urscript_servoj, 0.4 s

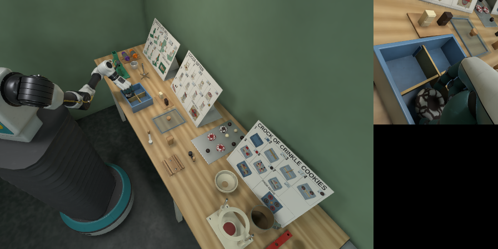R joints 33 -8 52 -42 -96 108, 509 -265 54, 1 0 -100, -24 -97 0, 31, tips 15 14 124, 15 76 126, 6 45 63, -10 43 56, -22 42 51. Torso joints 439. Base. Camera -461 -803 1072, 60 8 -80, 14 -99 0
servoj([0.5675, -0.1372, 0.9095, -0.7339, -1.6819, 1.8924])
rq_move(173)
set_thumb([0.015, 0.014, 0.124])
set_index([0.015, 0.076, 0.126])
set_middle([0.006, 0.045, 0.063])
set_ring([-0.010, 0.043, 0.056])
set_little([-0.022, 0.042, 0.051])
set_torso([0.439])
set_base([0.000, 0.000, 0.0000])

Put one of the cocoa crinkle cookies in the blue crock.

servoj([0.5783, -0.1333, 0.8066, -0.7293, -1.6116, 1.9535])
rq_move(214)
set_thumb([0.015, 0.024, 0.124])
set_index([0.016, 0.066, 0.124])
set_ring([-0.010, 0.043, 0.055])
set_base([0.000, 0.000, -0.0002])
